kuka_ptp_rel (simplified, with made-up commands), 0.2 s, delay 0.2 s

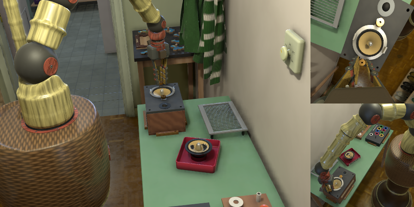R joints -45 40 30 69 0 40 118, 505 480 156, 0 0 -100, -96 -29 0, 21. Torso joints 371. Base. Camera 187 -1089 956, 15 85 -50, 97 -22 -7

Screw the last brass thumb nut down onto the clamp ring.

PTP_REL {A1 0.00, A2 -0.16, A3 0.02, A4 0.11, A5 -0.03, A6 0.01, A7 17.44}
GRIP(16.6)
